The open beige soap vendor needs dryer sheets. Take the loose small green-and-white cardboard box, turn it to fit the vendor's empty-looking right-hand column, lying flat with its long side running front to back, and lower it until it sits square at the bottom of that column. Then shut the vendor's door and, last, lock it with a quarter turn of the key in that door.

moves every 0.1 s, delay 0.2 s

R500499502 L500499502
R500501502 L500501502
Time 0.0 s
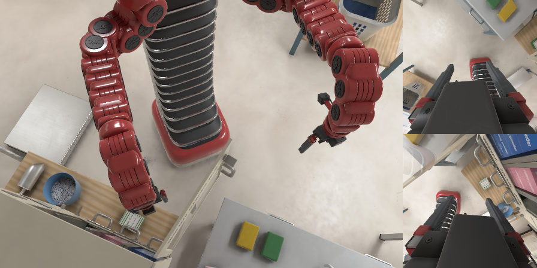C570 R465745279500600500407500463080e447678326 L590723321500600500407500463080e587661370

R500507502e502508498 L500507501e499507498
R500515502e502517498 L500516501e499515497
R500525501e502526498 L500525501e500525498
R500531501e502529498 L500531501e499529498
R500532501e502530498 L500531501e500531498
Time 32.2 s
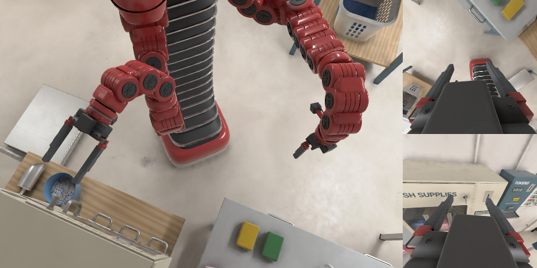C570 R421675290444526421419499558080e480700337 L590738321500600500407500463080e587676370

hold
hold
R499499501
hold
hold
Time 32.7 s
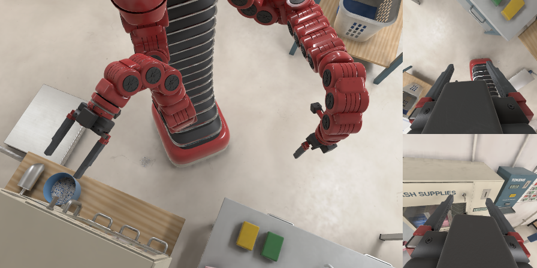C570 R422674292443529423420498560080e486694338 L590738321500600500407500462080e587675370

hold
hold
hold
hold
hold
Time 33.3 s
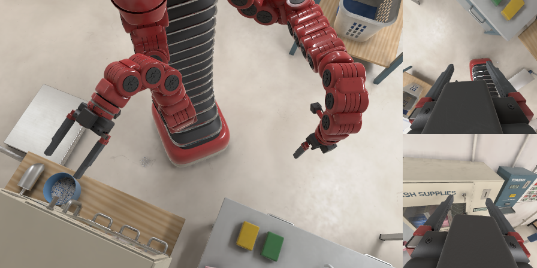C570 R422674292443529423420498560080e486695338 L590738321500600500407500463080e587675370

done
